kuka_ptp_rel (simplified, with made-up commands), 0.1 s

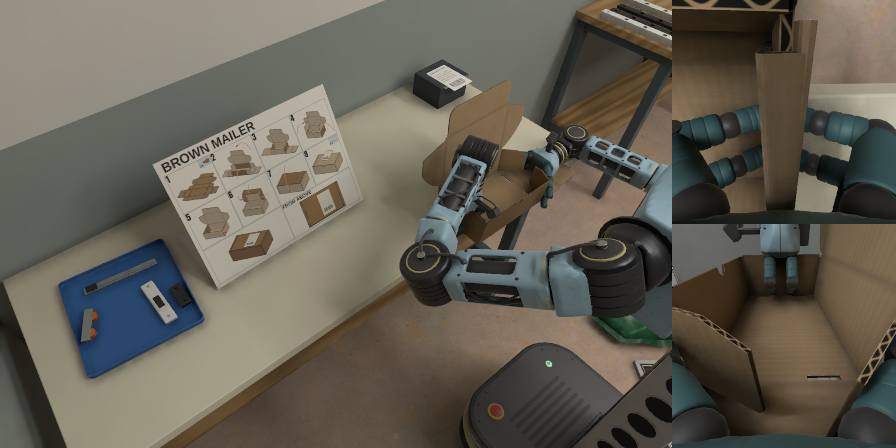R joints 6 29 -13 91 114 -77 2, 429 -93 827, 2 100 -8, 100 -2 0, 112, tips 19 -92 115, 19 88 119, -19 92 115, -19 -89 118. L joints 60 34 -70 107 65 -103 -23, 426 117 801, 0 9 -100, -1 100 9, 5, tips 19 5 106, 19 -17 106, -19 -17 107, -19 4 105. Torso joints 613. Base. Camera -35 801 1720, 53 -38 -75, -60 -80 -2

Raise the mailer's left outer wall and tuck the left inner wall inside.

R: PTP_REL {A1 0.06, A2 -0.01, A3 -0.01, A4 -0.04, A5 0.00, A6 -0.01, A7 0.04}
L: PTP_REL {A1 0.45, A2 0.13, A3 -0.61, A4 -0.15, A5 0.34, A6 0.48, A7 0.06}
L: GRIP(3.6)
L: SET_thumb({thumb_x 0.0, thumb_y 1.3, thumb_z 0.6})
L: SET_ring({ring_x 0.0, ring_y 1.0, ring_z 1.5})
